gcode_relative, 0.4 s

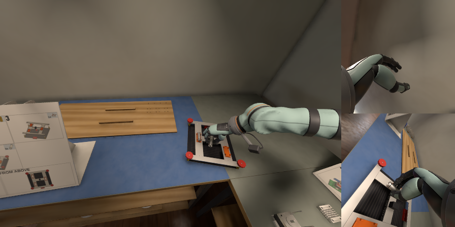R 426 -261 89, 11 -8 -99, 54 84 -1, 10, tips 13 28 104, 20 51 105, 6 52 105. L 566 389 452, 79 22 -57, -55 -16 -82, 43, tips 13 -11 104, 20 -67 106, 5 -67 105. Base. Head -12 30. Camera 190 -19 483, 73 -18 -66, -20 -98 4

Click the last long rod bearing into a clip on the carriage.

T1 G91 G1 X-32.0 Y-67.8 Z-10.6 A-0.3 B-1.3 C10.8 S0.0
T2 G91 G1 X-0.2 Y-0.4 Z0.2 A0.0 B0.0 C0.0 S42.9
